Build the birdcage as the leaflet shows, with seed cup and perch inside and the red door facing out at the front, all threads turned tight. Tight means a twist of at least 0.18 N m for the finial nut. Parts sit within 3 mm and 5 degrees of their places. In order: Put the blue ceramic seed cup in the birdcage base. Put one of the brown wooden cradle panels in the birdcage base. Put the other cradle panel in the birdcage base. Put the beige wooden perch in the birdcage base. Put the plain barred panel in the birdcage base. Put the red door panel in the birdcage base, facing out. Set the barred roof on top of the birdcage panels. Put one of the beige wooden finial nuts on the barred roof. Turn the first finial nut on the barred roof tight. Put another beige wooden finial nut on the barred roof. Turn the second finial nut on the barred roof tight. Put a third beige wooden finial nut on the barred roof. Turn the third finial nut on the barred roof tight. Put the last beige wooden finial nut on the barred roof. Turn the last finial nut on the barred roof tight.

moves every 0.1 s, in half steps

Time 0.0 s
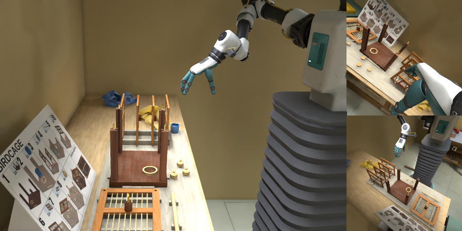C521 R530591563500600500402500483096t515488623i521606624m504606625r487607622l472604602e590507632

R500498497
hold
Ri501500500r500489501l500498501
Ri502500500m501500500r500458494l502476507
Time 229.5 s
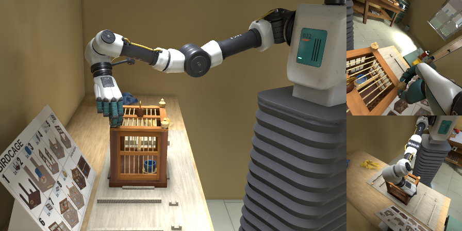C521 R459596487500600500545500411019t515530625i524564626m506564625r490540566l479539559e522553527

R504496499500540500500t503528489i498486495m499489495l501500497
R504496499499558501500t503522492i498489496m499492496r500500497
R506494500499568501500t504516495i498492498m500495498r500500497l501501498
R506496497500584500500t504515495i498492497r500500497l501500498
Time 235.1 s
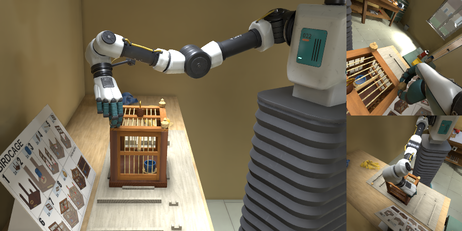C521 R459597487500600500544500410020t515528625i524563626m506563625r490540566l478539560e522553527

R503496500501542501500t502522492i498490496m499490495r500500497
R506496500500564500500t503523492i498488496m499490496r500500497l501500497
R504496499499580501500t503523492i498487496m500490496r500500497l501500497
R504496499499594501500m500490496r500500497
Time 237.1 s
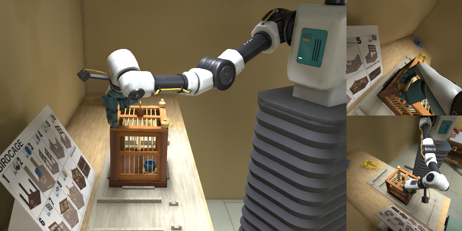C521 R459597487500600501474499596017t515530624i524562625m506562625r490543556l478542551e537557501

Rt502511497m500496498
Ri498494498
Rt501510497m500497499
Rt501509498i498494498
R504496499500492500500t500504499i500498499m500499499
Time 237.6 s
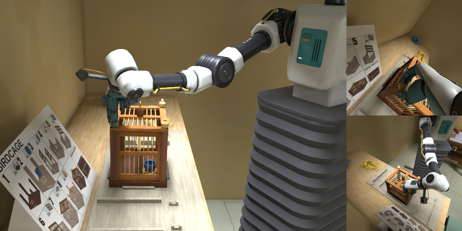C521 R459597487500600500476500597018t515530624i524562625m506562625r490543556l478542551e537555501

R504496499500480500500t500499500i500501500m500501500
R504496499500456500500t500498500i500503500m500503500
R503496500500434500500t500495500i500504500m500505500
R504498499500416500500t500495500i500506500m500506500r500500503l500499503
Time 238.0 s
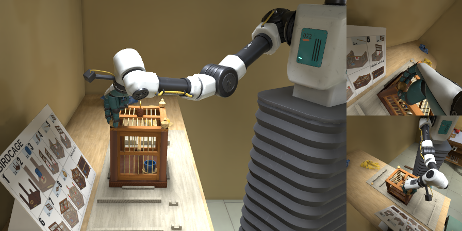C521 R460597487500600500450500587024t515527624i524565625m506566625r490543556l478542551e541565503

R504498499500404500500t500497500i500504500m500504500r500499504
R503498500500392500500r501497505l501498506
R503496503501386501500r500498505
R501496501501386501500r500500504l500500503
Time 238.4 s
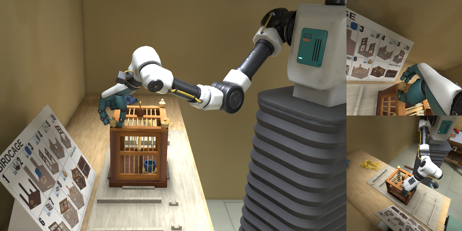C521 R460597487501600500405500532031t515524624i524569625m506569625r490540562l479539557e549580512

R503496500500386500500r500501503l500500502
R501496499500384500500r500500502
R504496499500384500500r500500502
R504496499499384499500l501500501
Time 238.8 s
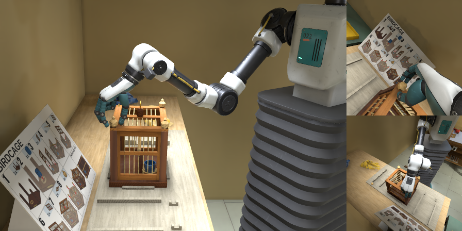C521 R459597487499600501411500455031t515524624i524569625m506569625r490541565l478539559e545585526

R504498499499384499500r500500501
R503496500499384499500
R503496500499386499500
R503494500499390496500
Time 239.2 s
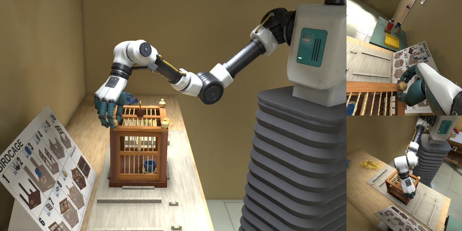C521 R460597487499600501471501404031t515524624i524569625m506569625r490541566l479539559e534577536

R503494500499404496500
R503494500499418499500
R503496500500430500500
R506494500500454500500
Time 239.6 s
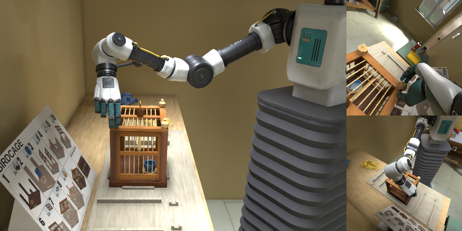C521 R459597487500600500531500405031t515524624i524569625m506569625r490541566l479539559e524561530

R506494500500480500500
hold
hold
hold
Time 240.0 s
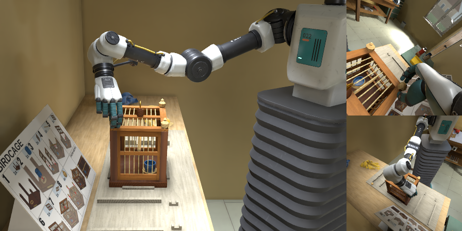C521 R460597487500600500539500408031t515524624i524569625m506569625r490541566l479539559e523557528

R503496500t500505500i500495500m500495500
R503496500500502500500
R504496501500506500500t500505500i500495500m500495500
R504496501500512500500t500505500i500496500m500496500
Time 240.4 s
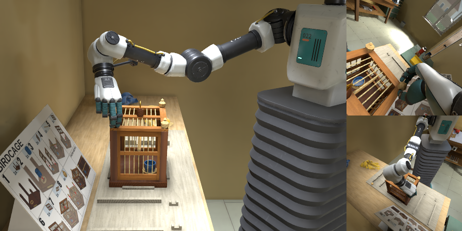C521 R459597487500600500537500407022t515528624i524564625m506565625r490541566l479539559e523558528

R504496501500526500500t501509498i499496499m500496499r500500499l500500499
R503496500500542500500t503523492i498490496m500490495r500500497l500500498
R503496500500568500500t504530487i497486494m500487493l500500497
R504496499500586500500t503524491i498488496m500489495r500500497
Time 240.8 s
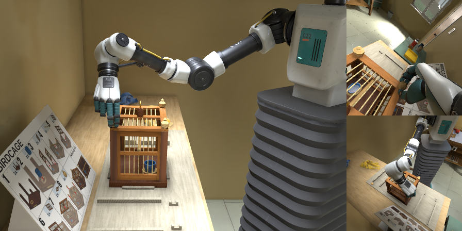C521 R459597488501600501510501400016t515532624i524563625m506563624r490541564l479539557e527567533

R506496497500600503500t503524491i498486496m499488496r500500497l501501498
R504496496500608500500m499488495l501501498
R503496497500610500500t503522492i497487496m500489496r500500497l501501498
R503496497500610500500t503518494i497490497m500492497l500500498
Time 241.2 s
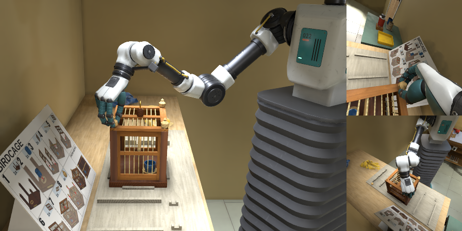C521 R460597487501600500441501419016t514532624i525562625m506562625r490541561l479540555e539582534

R503496497501610501500t503515495i498492497m500494497r500501497l500500498
R501496499501610501500t502513496i498493498m500495498l500500498
R501496499503610500500t502511497i499494498r500501498l500501498
R501496499503610500500t502512496i498493498r500501498
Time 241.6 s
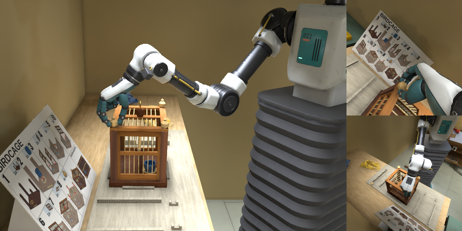C521 R460597487500600499401500483017t514531624i524563625m506562625r490541558l479541552e548585521

R503496500503610500500t502513496l500501499
R503496500503610500500t502514496r499501499
R503496500501612499500t502517495i498491497m500494497
R503496500501610499500t502518494m500493497
